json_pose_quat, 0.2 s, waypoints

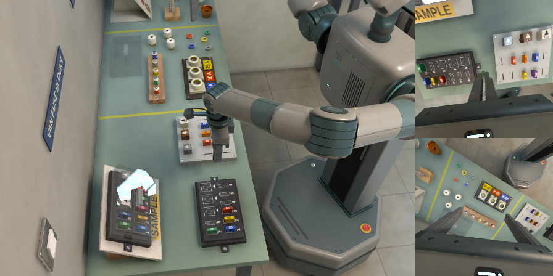R 437 -540 299, 0 0 -100, 0 100 0, 128. L 578 -25 106, 0 0 -100, -35 -94 0, 8. Camera 968 679 1174, -29 -57 -77, -89 46 -1
{"right": {"position": [0.437, -0.540, 0.299], "rotation": [0.001, 0.000, -1.000, -0.002], "gripper": 0.128}, "left": {"position": [0.578, -0.025, 0.106], "rotation": [0.001, 0.984, -0.180, 0.000], "gripper": 0.008}}

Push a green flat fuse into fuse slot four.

{"right": {"rotation": [0.001, 0.000, -1.000, -0.001]}, "left": {"position": [0.596, 0.039, 0.106], "rotation": [-0.001, 0.984, -0.180, -0.001], "gripper": 0.000}}
